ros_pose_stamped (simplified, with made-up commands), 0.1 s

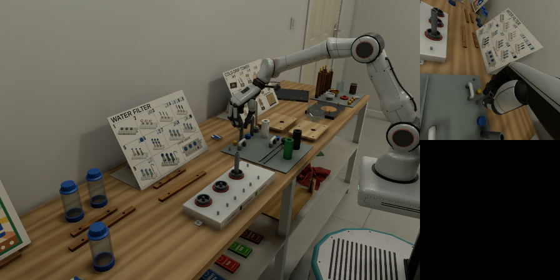R 722 -29 880, 0 0 -100, 78 62 0, 8, tips 21 52 177, 34 80 178, 9 82 178, -14 57 87, -30 57 79. Base. Camera 296 1364 1517, 35 -83 -44, -92 -39 0
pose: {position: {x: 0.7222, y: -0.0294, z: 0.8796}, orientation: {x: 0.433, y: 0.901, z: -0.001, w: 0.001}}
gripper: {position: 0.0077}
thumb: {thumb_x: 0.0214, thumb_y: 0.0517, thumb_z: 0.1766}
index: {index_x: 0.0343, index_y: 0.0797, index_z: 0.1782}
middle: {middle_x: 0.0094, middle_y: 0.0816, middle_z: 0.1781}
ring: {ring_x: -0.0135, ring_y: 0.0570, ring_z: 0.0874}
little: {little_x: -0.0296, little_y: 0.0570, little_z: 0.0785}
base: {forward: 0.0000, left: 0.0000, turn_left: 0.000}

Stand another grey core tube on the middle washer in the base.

pose: {position: {x: 0.7221, y: -0.0294, z: 0.8798}, orientation: {x: 0.433, y: 0.901, z: -0.001, w: 0.001}}
gripper: {position: 0.0000}
thumb: {thumb_x: 0.0222, thumb_y: 0.0601, thumb_z: 0.1740}
index: {index_x: 0.0335, index_y: 0.0761, index_z: 0.1770}
middle: {middle_x: 0.0084, middle_y: 0.0774, middle_z: 0.1761}
ring: {ring_x: -0.0145, ring_y: 0.0580, ring_z: 0.0834}
little: {little_x: -0.0296, little_y: 0.0580, little_z: 0.0755}
